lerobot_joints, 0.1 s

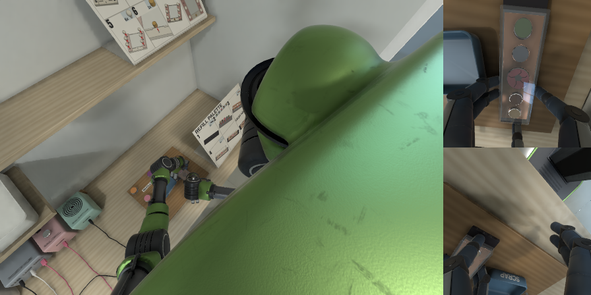R joints -26 -24 104 -35 -65 -97, 328 -151 42, 2 12 -99, -72 69 7, 109, tips 0 -64 146, 12 62 147, -12 62 147. L joints -43 24 49 36 -50 116, 454 -185 35, 0 2 -100, 3 -100 -2, 52, tips 0 35 145, 12 -34 147, -12 -34 146. Torso joints 762. Base. Camera 71 -53 969, 28 -38 -88, -80 -60 0
{"right_j1.pos": -25.8, "right_j2.pos": -23.9, "right_j3.pos": 103.7, "right_j4.pos": -35.1, "right_j5.pos": -65.5, "right_j6.pos": -97.4, "right_grip.pos": 87, "right_thumb_x.pos": 0.0, "right_thumb_y.pos": -63.8, "right_thumb_z.pos": 146.0, "right_index_x.pos": 11.5, "right_index_y.pos": 62.4, "right_index_z.pos": 146.8, "right_middle_x.pos": -11.5, "right_middle_y.pos": 62.4, "right_middle_z.pos": 146.8, "left_j1.pos": -42.5, "left_j2.pos": 23.7, "left_j3.pos": 49.2, "left_j4.pos": 36.2, "left_j5.pos": -49.5, "left_j6.pos": 115.7, "left_grip.pos": 42, "left_thumb_x.pos": 0.0, "left_thumb_y.pos": 35.2, "left_thumb_z.pos": 145.0, "left_index_x.pos": 11.5, "left_index_y.pos": -34.2, "left_index_z.pos": 146.8, "left_middle_x.pos": -11.5, "left_middle_y.pos": -34.3, "left_middle_z.pos": 146.2, "t1.pos": 762.4, "forward.pos": 0.0, "left.pos": 0.0, "turn_left.pos": 0.0}

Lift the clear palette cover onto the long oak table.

{"right_j1.pos": -25.8, "right_j2.pos": -23.7, "right_j3.pos": 102.9, "right_j4.pos": -35.3, "right_j5.pos": -65.0, "right_j6.pos": -97.0, "right_grip.pos": 87, "right_thumb_x.pos": 0.0, "right_thumb_y.pos": -64.1, "right_thumb_z.pos": 145.9, "right_index_x.pos": 11.5, "right_index_y.pos": 62.7, "right_index_z.pos": 146.8, "right_middle_x.pos": -11.5, "right_middle_y.pos": 62.7, "right_middle_z.pos": 146.8, "left_j1.pos": -42.9, "left_j2.pos": 24.7, "left_j3.pos": 47.6, "left_j4.pos": 36.5, "left_j5.pos": -48.7, "left_j6.pos": 115.4, "left_grip.pos": 28, "left_thumb_x.pos": 0.0, "left_thumb_y.pos": 3.2, "left_thumb_z.pos": 134.0, "left_index_x.pos": 11.5, "left_index_y.pos": -8.2, "left_index_z.pos": 139.8, "left_middle_x.pos": -11.5, "left_middle_y.pos": -8.3, "left_middle_z.pos": 139.7, "t1.pos": 762.3, "forward.pos": 0.1, "left.pos": -0.2, "turn_left.pos": 0.0}
